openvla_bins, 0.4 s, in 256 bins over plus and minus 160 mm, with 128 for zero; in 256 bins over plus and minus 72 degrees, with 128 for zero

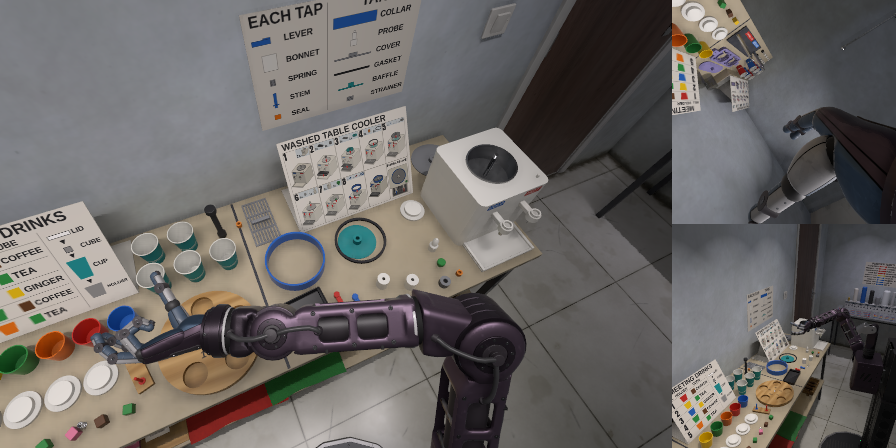R -274 113 470, -80 -58 16, -60 78 -20, 81, tips 13 -11 103, 20 89 104, 5 90 105, -8 33 56, -18 32 50. Base. Camera 988, 2 -53 -85

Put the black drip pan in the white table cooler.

162 104 221 24 142 180 255 128 128 128 128 128 128 128 128 128 128 128 128 128 128 128 128 128 128
